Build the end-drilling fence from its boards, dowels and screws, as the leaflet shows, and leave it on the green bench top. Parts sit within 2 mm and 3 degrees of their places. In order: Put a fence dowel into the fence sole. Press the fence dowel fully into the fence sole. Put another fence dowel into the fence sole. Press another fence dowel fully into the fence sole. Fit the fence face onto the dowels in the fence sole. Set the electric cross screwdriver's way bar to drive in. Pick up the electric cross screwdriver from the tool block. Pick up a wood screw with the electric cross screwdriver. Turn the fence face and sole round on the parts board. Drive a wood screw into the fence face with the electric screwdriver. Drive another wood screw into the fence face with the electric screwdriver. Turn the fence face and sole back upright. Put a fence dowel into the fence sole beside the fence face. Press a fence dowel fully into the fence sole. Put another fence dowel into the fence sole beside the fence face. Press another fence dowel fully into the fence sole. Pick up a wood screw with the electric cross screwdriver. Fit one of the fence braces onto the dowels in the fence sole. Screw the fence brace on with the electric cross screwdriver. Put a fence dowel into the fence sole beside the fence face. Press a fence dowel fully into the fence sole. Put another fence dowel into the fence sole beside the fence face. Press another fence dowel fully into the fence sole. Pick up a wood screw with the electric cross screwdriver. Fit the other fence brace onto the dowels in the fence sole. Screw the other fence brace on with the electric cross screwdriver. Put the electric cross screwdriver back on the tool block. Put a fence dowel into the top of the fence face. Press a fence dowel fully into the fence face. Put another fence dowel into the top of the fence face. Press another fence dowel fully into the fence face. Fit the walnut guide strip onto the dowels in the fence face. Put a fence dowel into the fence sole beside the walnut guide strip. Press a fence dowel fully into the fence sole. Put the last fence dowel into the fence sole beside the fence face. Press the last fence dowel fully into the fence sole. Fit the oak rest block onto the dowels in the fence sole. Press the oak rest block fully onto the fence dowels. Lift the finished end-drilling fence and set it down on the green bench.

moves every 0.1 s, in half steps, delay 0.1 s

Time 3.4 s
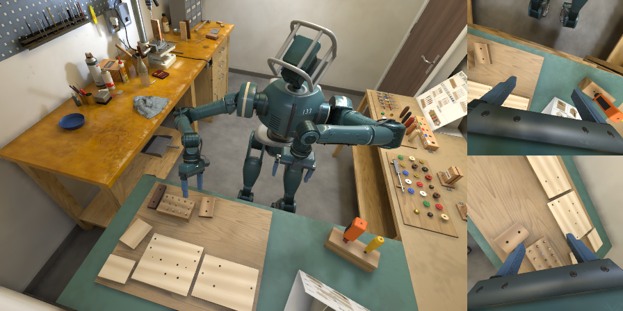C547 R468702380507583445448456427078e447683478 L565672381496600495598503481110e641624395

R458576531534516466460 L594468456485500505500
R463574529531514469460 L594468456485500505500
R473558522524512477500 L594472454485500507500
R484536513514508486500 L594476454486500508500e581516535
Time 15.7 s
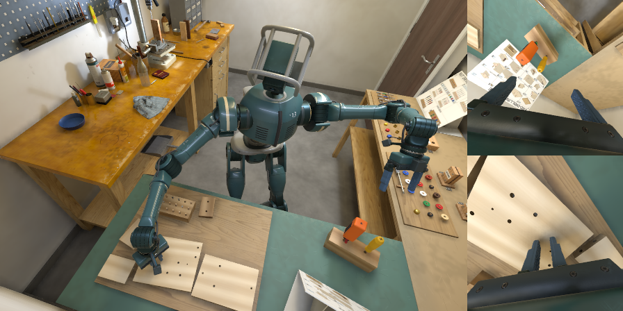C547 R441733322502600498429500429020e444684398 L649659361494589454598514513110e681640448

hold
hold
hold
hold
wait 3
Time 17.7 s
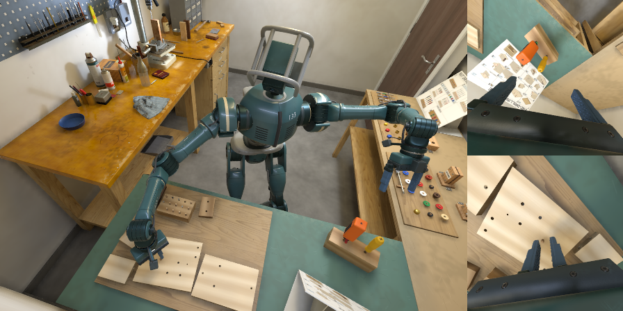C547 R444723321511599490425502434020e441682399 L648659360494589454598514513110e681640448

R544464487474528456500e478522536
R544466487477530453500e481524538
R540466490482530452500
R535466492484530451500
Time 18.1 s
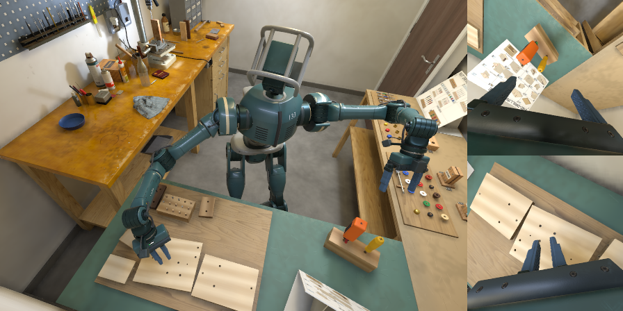C547 R453714318537587469416518450020e436685407 L648659360494589454598514513110e681640448

R533464493487530450500
R530462494489530449500
R530462494492530448500
R525462497492530448500e497534535
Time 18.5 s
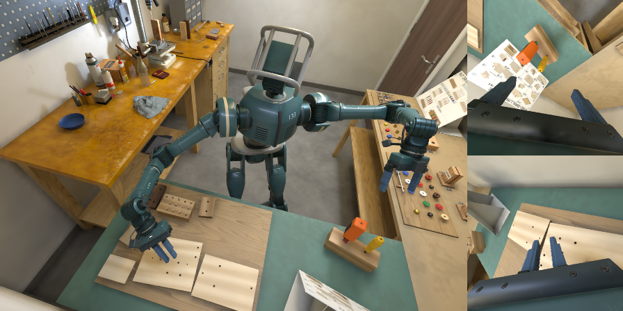C547 R460706317557566451418545466020e433689415 L648659360494589454598514513110e681640448

R520460497495528447500e502538533
R515462499499526446500e506536528
R508462501503524446500e510534525
R505462504505524446500e512536526
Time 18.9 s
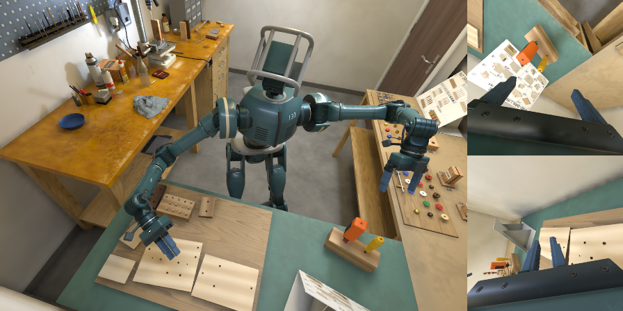C547 R463698316566540437436574480020e433696423 L648659360494589454598514513110e681640448

R505462504506524445500
R503460503504522444500
R501462503503522446500
R500464504505522446500
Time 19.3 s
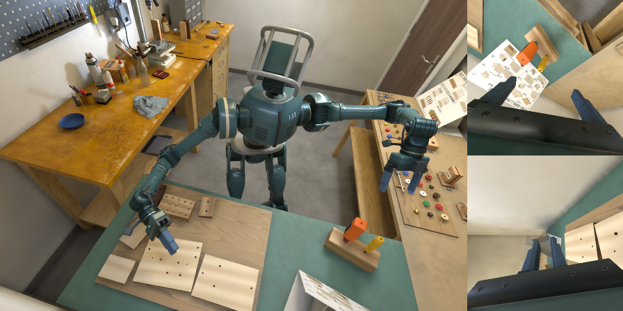C547 R464689317566514426470595491020e436704428 L648659360494589454598514513110e681640448

R498466506508522445500
R493472508511520444500
R488478508511516444500
R486480510512514445500
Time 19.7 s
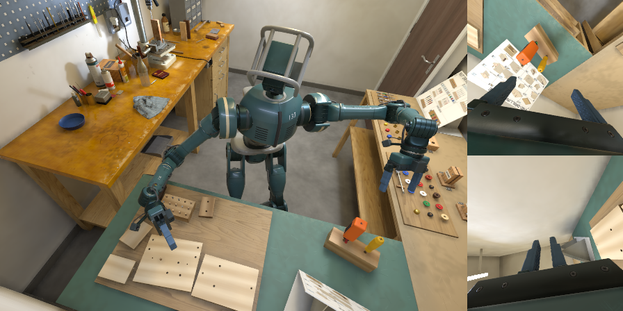C547 R463683319555494417510600500020e439710434 L648659360494589454598514513110e681640448

R484482509513514443500
R484484509513516443500e506512528
R484486509513514443500e499504530
R483484511513514443500e483488532
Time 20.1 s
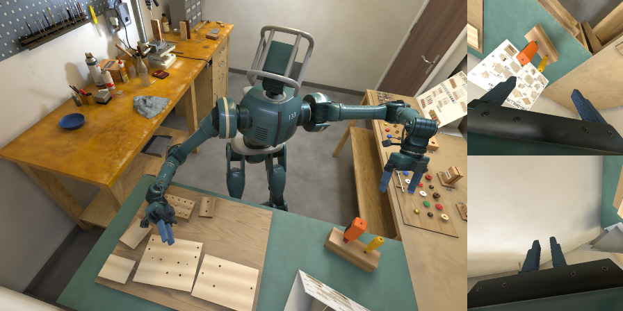C547 R459679321541482411550586506020e441714440 L648659360494589454598514513110e681640448

R483486511513514443500e466466534
R482490513515514444500e444434534
R482494513515514444500
R484500515515514444500
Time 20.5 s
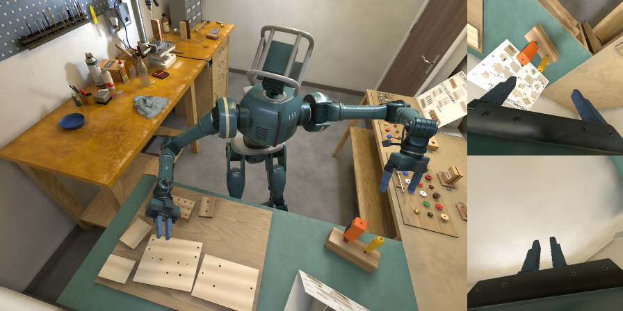C547 R455676323523478405582557507020e434706448 L648659360494589454598514513110e681640448

R485510516517514444500
R485516516519514445500
R484516515519514445500
R485516516519514445500e487466506
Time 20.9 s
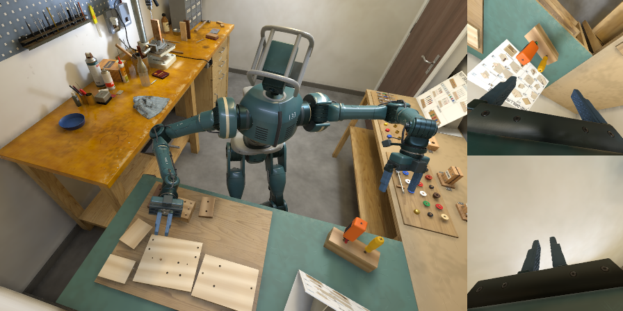C547 R452679326505485401598518503020e424689451 L648659360494589454598514513110e681640448

R487516517519514445500e490470505
R489518517519514445500
R489520517521514446500
R492522521522516446500
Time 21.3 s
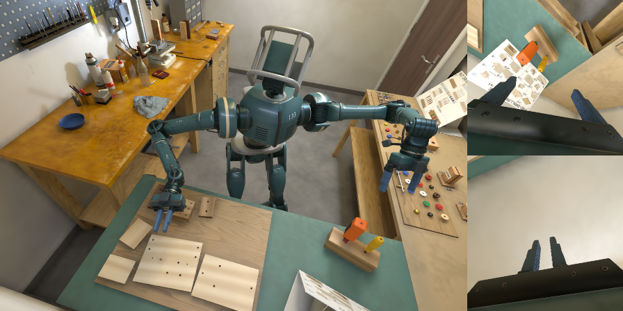C547 R450682330492499400597477492020e422683453 L648659360494589454598514513110e681640448

R497526525522518446500e496490505
R500532528525518450500e497490503
R505536532527518450500e497492501
R508538535529520451500
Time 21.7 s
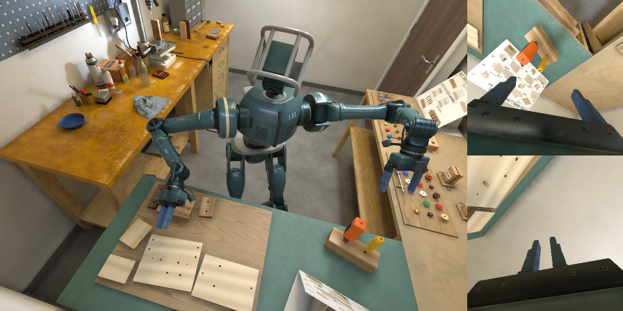C547 R449688335484522404579445474020e422682454 L648659360494589454598514513110e681640448

R508538535528520453500
R510536536528520453500
R511538538531522452500
R514538542534522455500e498494493
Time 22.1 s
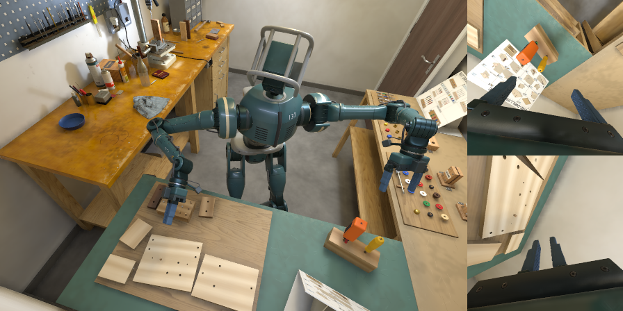C547 R451696343483548414550429451020e422682454 L648659360494589454598514513110e681640448

R516540547535524460500e497490492
R520540555539524464500e496488488
R522540560542524467500
R523538562544526469500
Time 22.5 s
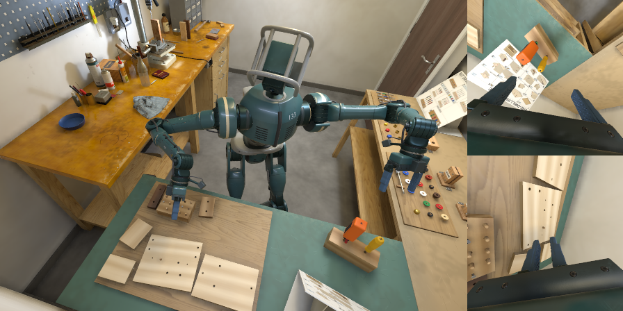C547 R456705354488574433519436426020e421681452 L648659360494589454598514513110e681640448

R523536564546526470500
R522536571548526475500
R523536575548526480500
R521536579551524485500
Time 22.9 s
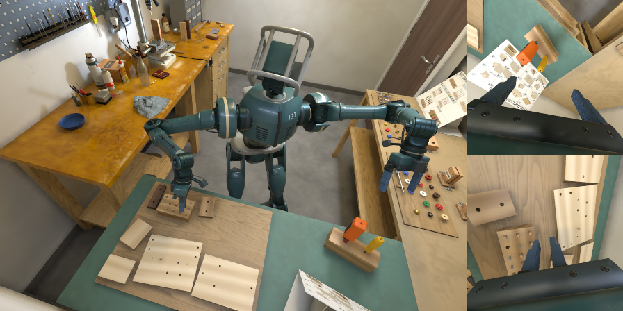C547 R461713369495593464491464407020e421678449 L648659360494589454598514513110e681640448

R520536578551522489500e494472481
R515534561541516494500e496474481
R510528542529510498500e496482488
R504514523513506499500e500492496
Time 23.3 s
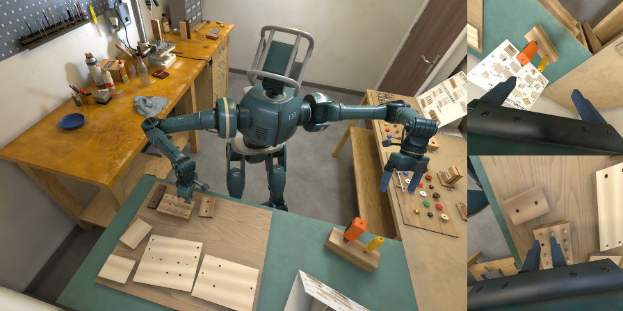C547 R465721383500600496476496403020e420674445 L648659360494589454598514513110e681640448

R502504507504502500500
hold
hold
hold
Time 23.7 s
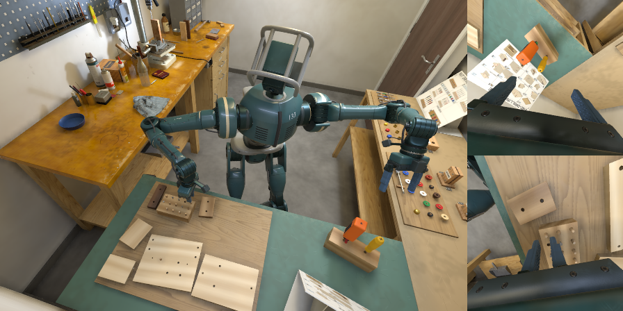C547 R465722385500600500475500403020e420672444 L648659360494589454598514513110e681640448

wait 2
R500506500
R499514497499500497500
R499524497
R499528497499500497500
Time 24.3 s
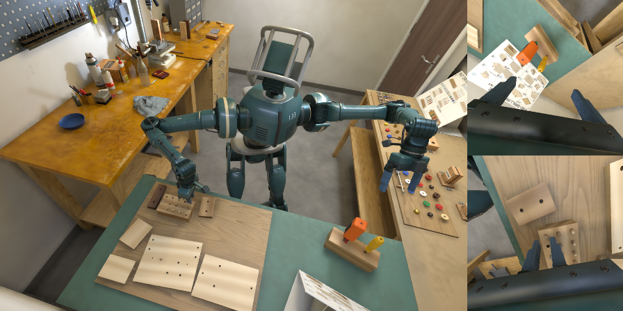C547 R465724384501600500475500403020e420673445 L648659360494589454598514513110e681640448

R501528498
R500524500501500498500
R500518500
R500512500
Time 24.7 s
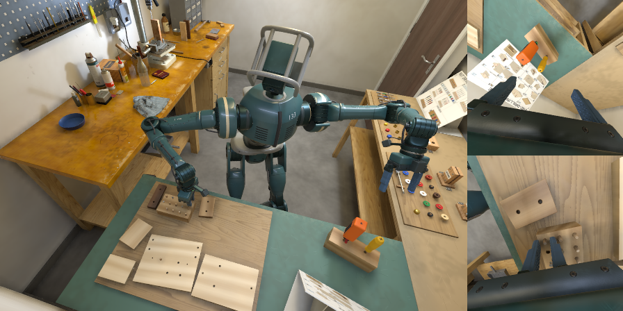C547 R465729384502600500475500403020e420673445 L648659360494589454598514513110e681640448

R500506500
hold
hold
R500498500498500499480
hold
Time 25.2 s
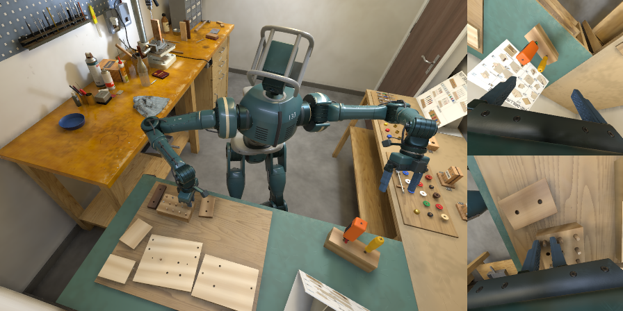C547 R465731384502600500475500403020e420673445 L648659360494589454598514513110e681640448

R500500500500500500500
hold
hold
hold
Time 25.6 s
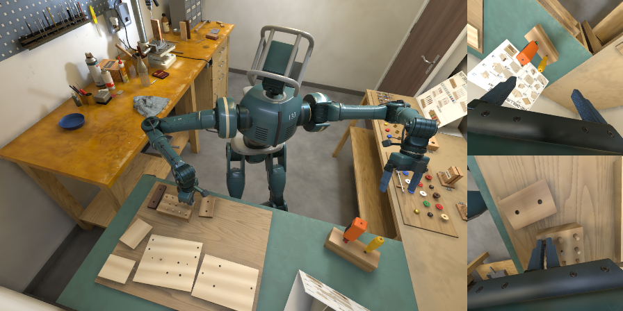C547 R465730384502600499475500403006e420674445 L648659360494589454598514513110e681640448

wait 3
R500490500
R499478497
R497460486491496501500
R495450468480492501500
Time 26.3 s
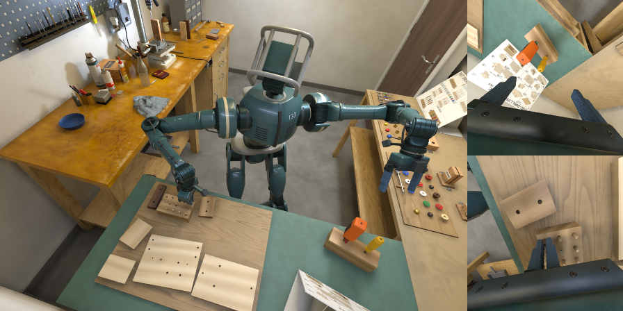C547 R465728384503600499475500403006e420674445 L648659360494589454598514513110e681640448

R492452448469484503500
R488458431457476507500
R486466424451472511500
R486470424451472516500e503514514
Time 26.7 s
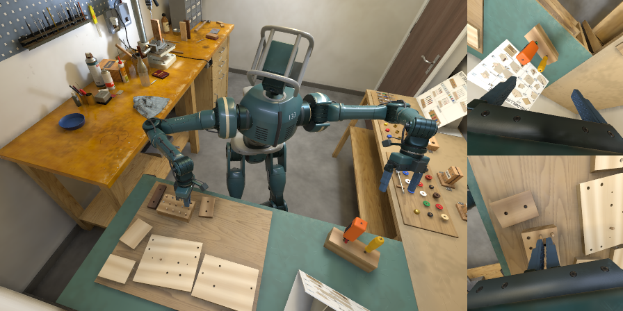C547 R463718374501597477486478403006e420677447 L648659360494589454598514513110e681640448

R486474429454470519500e501506513
R487474433455470523500
R488472436456470526500
R489470438457470529500
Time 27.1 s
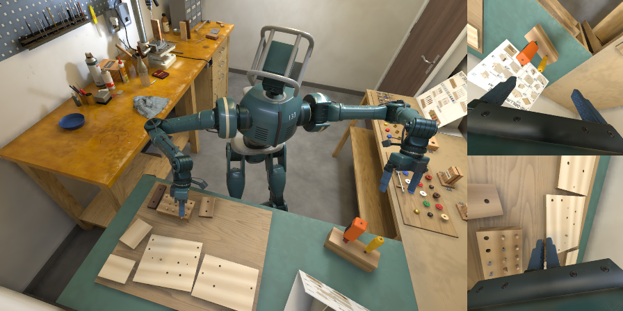C547 R459711356495581441516443420006e421680451 L648659360494589454598514513110e681640448

R492470443460470532500
R496472449464470533500
R498472454465470536500
R499472457465470540500e499494504
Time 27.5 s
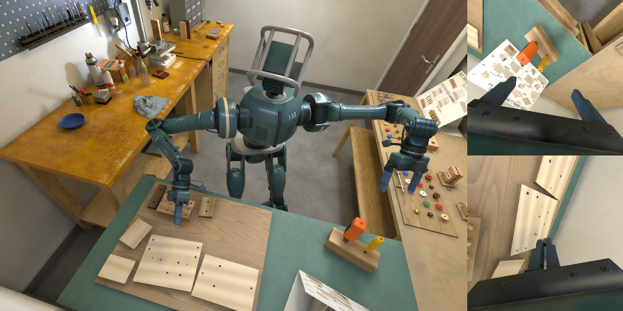C547 R458705346494562422543431442006e421681452 L648659360494589454598514513110e681640448

R502472460467472541500
R505472459467472541500
R504470461467472541500
R507472464469472542500
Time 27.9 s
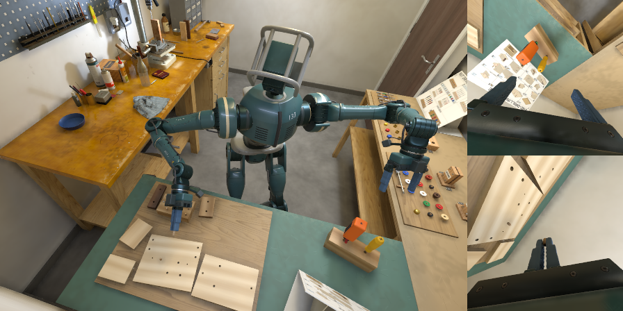C547 R458699337496539408573439471006e421680452 L648659360494589454598514513110e681640448

R511476470473472543500
R516480474474474546500
R519484477474476546500e502506490
R520484480473476548500e504510491
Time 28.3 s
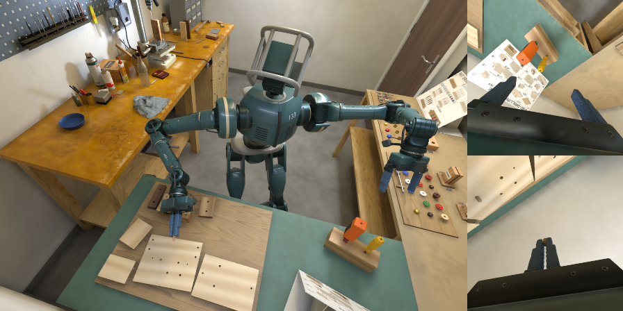C547 R460694330506519402593463499006e421681450 L648659360494589454598514513110e681640448

R522484481473474548500e504514491
R522486481474474546500
R522486481474474546500
R522486481473476548500
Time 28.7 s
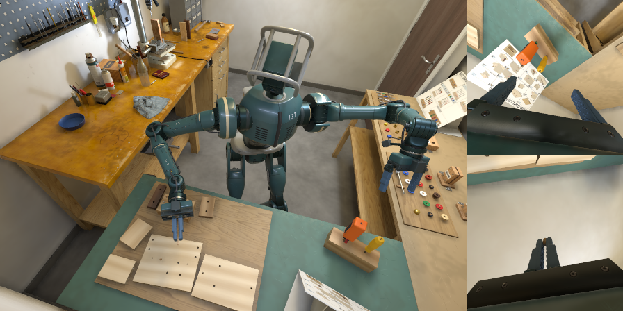C547 R465690326520504402598500520006e422684448 L648659360494589454598514513110e681640448

R523492485475476548500
R526498488475474548500
R527504491476474546500
R526508493476474546500
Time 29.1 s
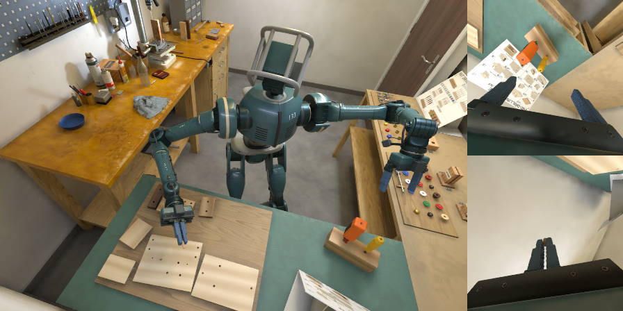C547 R470689322538496407586539533006e425691445 L648659360494589454598514513110e681640448

R526510495478474547500
R526510495478474547500
R524510494477474549500
R524512494477474549500
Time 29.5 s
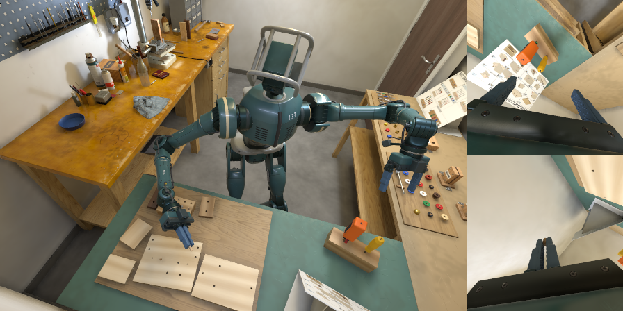C547 R476690321556498417559572537006e429699440 L648659360494589454598514513110e681640448

R523514496477474549500
R522516498478474547500
R518520498479472545500e509498465
R511524498480470546500e510494463
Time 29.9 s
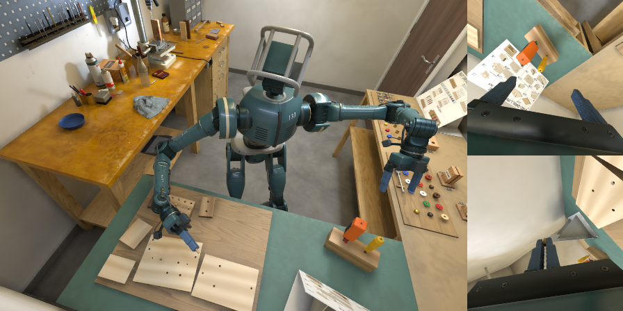C547 R481694320571509430517594529006e432699431 L648659360494589454598514513110e681640448

R509528499482470549500e506488462
R506528500482470549500
R504530501482468547500
R502530501482468547500
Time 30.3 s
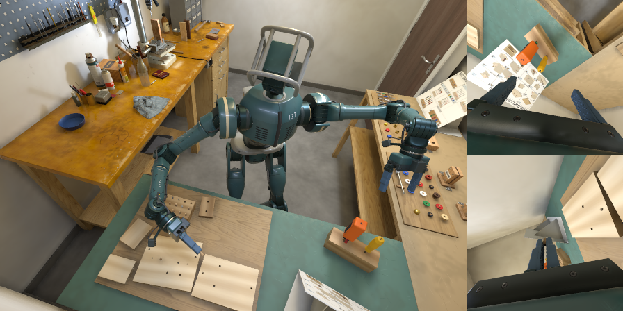C547 R483699320578525443481597517006e433697425 L648659360494589454598514513110e681640448

R502532501482468547500
R502532501484468547500
R496532500486468548500
R487532499489468547500
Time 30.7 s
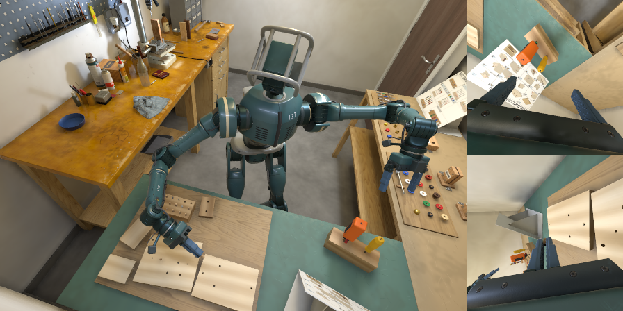C547 R483706320578546458447585496006e434693417 L648659360494589454598514513110e681640448

R481532499491466546500
R477532500493464547500
R475530499495464547500
R473530498495466547500
